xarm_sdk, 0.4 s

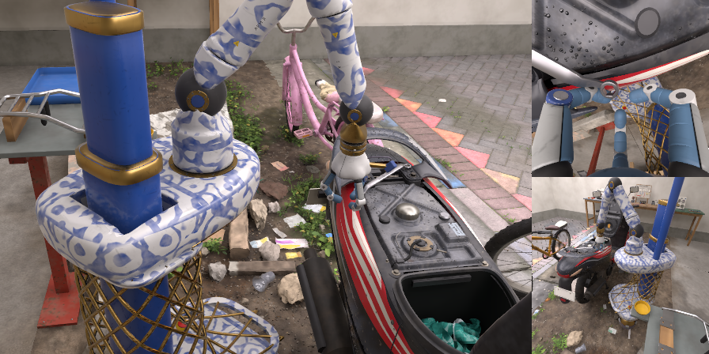R 287 -266 26, 7 1 -100, -100 3 -7, 28, tips 0 -22 132, 19 11 133, -19 11 133. Base. Camera -696 -800 705, 68 55 -49, 64 -77 3
arm.set_servo_cartesian([286.8, -266.3, 26.4, -176.1, 0.6, -91.8])
arm.set_gripper_position(167)
arm.move_thumb(0.0, -21.8, 132.3)
arm.move_index(19.2, 11.0, 132.6)
arm.move_middle(-19.0, 11.1, 132.7)
base.move(0.0, 0.0, 0.0)

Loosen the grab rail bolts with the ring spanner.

arm.set_servo_cartesian([286.2, -280.3, 27.7, -175.7, 0.2, -90.3])
arm.set_gripper_position(166)
arm.move_thumb(0.0, -21.3, 132.4)
arm.move_index(19.1, 11.1, 132.8)
arm.move_middle(-18.7, 11.0, 132.5)
base.move(0.0, 0.2, 0.0)
